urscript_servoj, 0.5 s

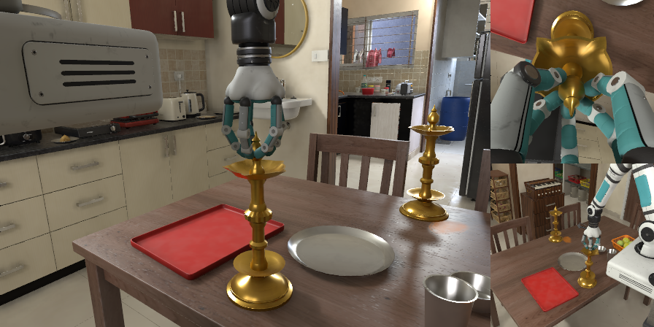R joints 11 22 131 0 26 126, 438 -72 294, 0 0 -100, -73 -68 0, 24, tips 0 -24 147, 20 7 143, 0 18 143, -14 11 145, -19 -4 145. Torso joints 863. Base. Camera -119 -356 430, 85 47 -25, 48 -88 -3
servoj([0.1905, 0.3916, 2.2908, 0.0058, 0.4611, 2.1995])
rq_move(217)
set_thumb([0.000, -0.024, 0.147])
set_index([0.020, 0.007, 0.143])
set_middle([0.000, 0.018, 0.143])
set_ring([-0.014, 0.011, 0.145])
set_little([-0.019, -0.004, 0.145])
set_torso([0.863])
set_base([0.000, 0.000, 0.0000])

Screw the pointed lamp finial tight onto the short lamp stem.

servoj([0.1863, 0.3915, 2.2896, -0.0003, 0.4569, 2.1136])
rq_move(197)
set_thumb([0.000, -0.031, 0.146])
set_index([0.028, 0.000, 0.144])
set_middle([0.008, 0.026, 0.144])
set_ring([-0.022, 0.018, 0.144])
set_little([-0.024, -0.016, 0.145])
set_base([0.000, 0.000, 0.0002])
